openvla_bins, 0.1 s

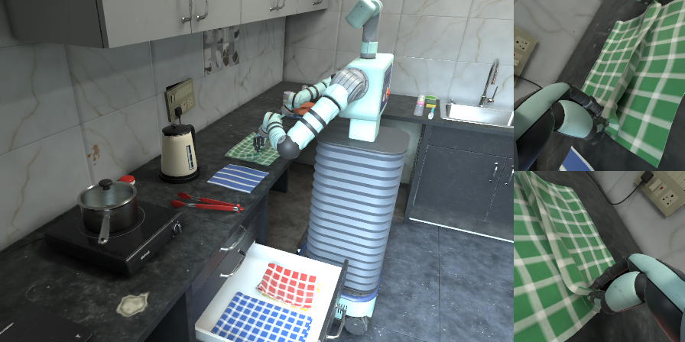R 100 -210 2034, -3 89 45, -100 -2 -2, 0, tips 13 36 103, 17 47 105, 3 45 104. L 13 -98 1791, -2 89 45, 62 37 -70, 0, tips 13 -42 101, 19 -44 105, 4 -40 102. Base. Camera 1597, 2 -89 -45

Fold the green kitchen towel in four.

135 131 126 128 128 128 0 128 128 128 128 128 128 128 128 128 133 133 127 128 128 128 0 128 128 128 128 128 128 128 128 128 128 128 128
